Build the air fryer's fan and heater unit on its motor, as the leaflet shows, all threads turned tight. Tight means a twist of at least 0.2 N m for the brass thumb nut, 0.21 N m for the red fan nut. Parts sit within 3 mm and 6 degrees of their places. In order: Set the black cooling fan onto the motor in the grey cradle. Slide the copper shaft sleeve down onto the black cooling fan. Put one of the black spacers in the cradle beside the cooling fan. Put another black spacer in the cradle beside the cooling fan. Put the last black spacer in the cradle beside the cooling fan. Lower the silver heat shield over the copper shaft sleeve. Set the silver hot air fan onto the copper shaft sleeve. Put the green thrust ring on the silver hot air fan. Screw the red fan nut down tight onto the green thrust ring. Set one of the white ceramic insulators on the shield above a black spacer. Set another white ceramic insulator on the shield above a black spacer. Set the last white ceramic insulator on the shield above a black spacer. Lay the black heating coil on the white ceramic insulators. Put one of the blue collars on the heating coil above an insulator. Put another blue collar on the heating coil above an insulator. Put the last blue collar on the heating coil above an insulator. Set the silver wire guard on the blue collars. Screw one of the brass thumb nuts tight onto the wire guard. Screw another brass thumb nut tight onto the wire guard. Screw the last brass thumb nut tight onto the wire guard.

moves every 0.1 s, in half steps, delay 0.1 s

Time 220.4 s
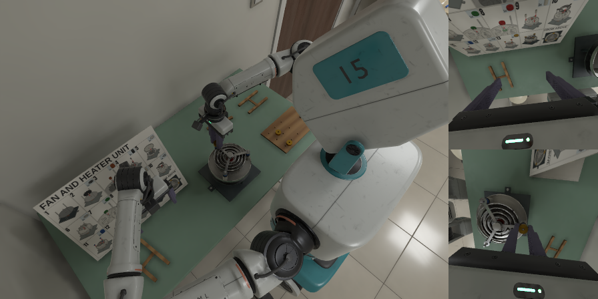C559 R494713385500600500451500587024e562635415 L447706313500600500571500571124e460641239

R500500500500610500500
R500500500500610500500
R500500500500610500500
R500500500500610500500e499478492
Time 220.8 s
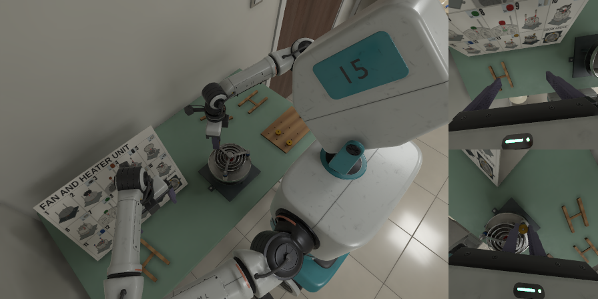C559 R494713385500600500523500597024e562633415 L447706313500600500571500571124e460641239

R500500500500610500500
R500500500500610500500
R500500500500610500500
R500500500500610500500
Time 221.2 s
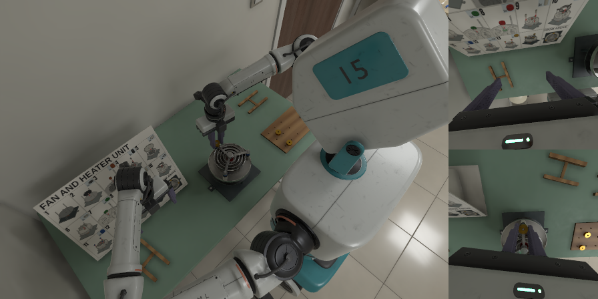C559 R494713385500600500588500547024e562629413 L447706313500600500571500571124e460641239

R500500500500610500500
R500500500500610500500
R500500500500610500500
R500500500500602500510
